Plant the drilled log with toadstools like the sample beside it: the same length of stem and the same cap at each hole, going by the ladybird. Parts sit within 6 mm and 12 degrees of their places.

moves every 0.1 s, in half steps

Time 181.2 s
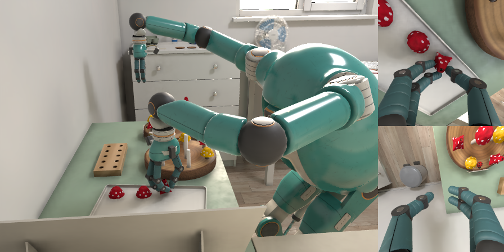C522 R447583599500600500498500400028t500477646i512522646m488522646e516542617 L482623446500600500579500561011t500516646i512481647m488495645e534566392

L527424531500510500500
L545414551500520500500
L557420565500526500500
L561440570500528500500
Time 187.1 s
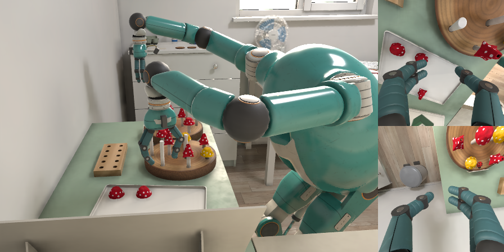C522 R447583599500600500498500400028t500477646i512522646m488522646e516543617 L476609455501600500593499537055t500536646i512465647m488465646e527559401

L434556451
L452538464
L470520477
L485508490
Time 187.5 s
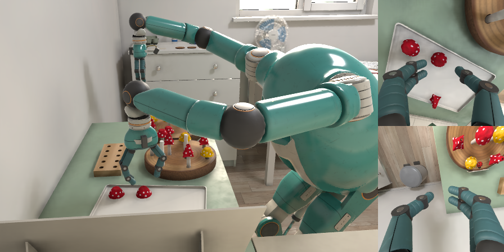C522 R447583599500600500498500400028t500477646i512522646m488522646e516543617 L465618447501600500593500537055t500536646i512465647m488465646e526563403

hold
L500500500
hold
L500504500t500495500i500505500m500505500
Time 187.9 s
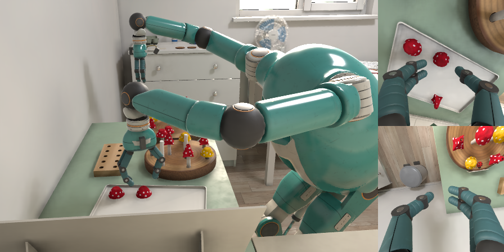C522 R447583599500600500498500400028t500477646i512522646m488522646e516543617 L465618446500600499593500537055t500536646i512465647m488465646e526563403

L500520500502500501500
L501536498t500495500i500505500m500505500
L501542498t500494500i500505500m500505500
L500542500t500494500i500505500m500505500
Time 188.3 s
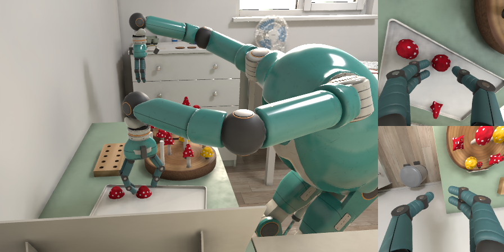C522 R447583599500600500498500400028t500477646i512522646m488522646e516543617 L465625446500600500593500537041t500529646i512471647m488471647e526566403

L500532500t500494500i500505500m500505500
L500520500t500494500i500505500m500505500
Lt500494500i500505500m500505500
Lt500499500i500501500m500505500
